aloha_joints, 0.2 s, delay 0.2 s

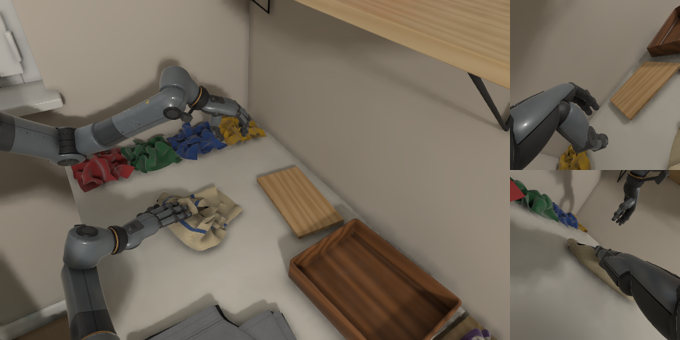R joints 42 29 -95 110 -25 -71 95, 414 112 -6, 36 15 -92, 84 37 39, 28, tips 57 103 74, 33 143 96, 6 152 101, -22 145 97. L joints 29 31 -12 102 21 -75 17, 680 259 175, 22 7 -97, -97 14 -21, 49, tips 17 -14 123, 27 -79 124, 6 -80 124, -16 -80 121. Torso joints 613. Camera 405 -538 740, 31 70 -64, 92 -38 3
[0.504, 0.546, -0.215, 1.786, 0.369, -1.301, 0.289, 0.51, 0.017, -0.014, 0.123, 0.027, -0.079, 0.124, 0.006, -0.080, 0.124, -0.016, -0.080, 0.121, 0.725, 0.501, -1.659, 1.921, -0.440, -1.245, 1.661, 0.29, 0.057, 0.103, 0.074, 0.033, 0.143, 0.096, 0.006, 0.152, 0.101, -0.022, 0.145, 0.097, 0.613]

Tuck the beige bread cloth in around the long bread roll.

[0.504, 0.546, -0.216, 1.785, 0.370, -1.300, 0.288, 0.51, 0.017, -0.014, 0.123, 0.027, -0.079, 0.124, 0.006, -0.080, 0.124, -0.016, -0.080, 0.121, 0.722, 0.501, -1.661, 1.916, -0.443, -1.243, 1.664, 0.29, 0.057, 0.103, 0.074, 0.033, 0.143, 0.096, 0.006, 0.152, 0.102, -0.022, 0.144, 0.097, 0.613]
